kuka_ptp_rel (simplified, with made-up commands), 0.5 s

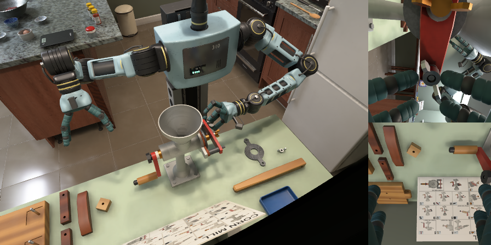R joints 116 122 -73 125 100 -100 -86, 300 -490 292, 50 0 -87, 0 100 0, 112, tips 19 -66 131, 19 66 131, -19 66 131, -19 -66 131. L joints 50 46 -84 128 -24 11 -96, 304 -101 171, -2 -100 0, 11 0 99, 21, tips 19 18 109, 19 -19 109, -19 -19 109, -19 19 109. Torso joints 703. Base. Camera 828 -359 832, -62 21 -76, 38 92 -5

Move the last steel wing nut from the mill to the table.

R: PTP_REL {A1 -0.01, A2 -0.01, A3 -0.05, A4 -0.07, A5 -0.02, A6 0.03, A7 -0.06}
L: PTP_REL {A1 0.06, A2 -0.07, A3 -0.04, A4 -0.05, A5 -0.06, A6 -0.04, A7 0.10}
L: GRIP(12.0)
L: SET_thumb({thumb_x 0.0, thumb_y 0.1, thumb_z 0.2})
L: SET_index({index_x 0.0, index_y 5.6, index_z 0.0})
L: SET_middle({middle_x 0.0, middle_y 7.2, middle_z -0.1})
L: SET_ring({ring_x 0.0, ring_y -7.2, ring_z -0.1})
